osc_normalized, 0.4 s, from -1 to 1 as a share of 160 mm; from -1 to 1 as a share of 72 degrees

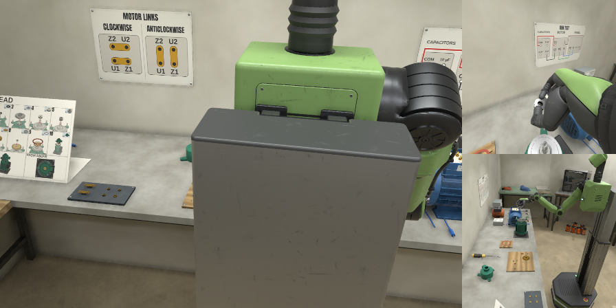R 697 -228 301, 53 32 -79, 71 -68 20, 9, tips 17 30 107, 18 62 108, 6 45 63, -10 43 56. Base. Camera -527 6 767, 88 16 -46, 18 -98 2

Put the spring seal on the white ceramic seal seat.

[-0.089, -0.024, -0.028, 0.007, 0.057, -0.017, 1.00, 0.000, 0.000, 0.000, 0.000, 0.000, 0.000, 0.000, 0.000, 0.000, 0.000, 0.000, 0.000, 0.000, 0.000, 0.001]
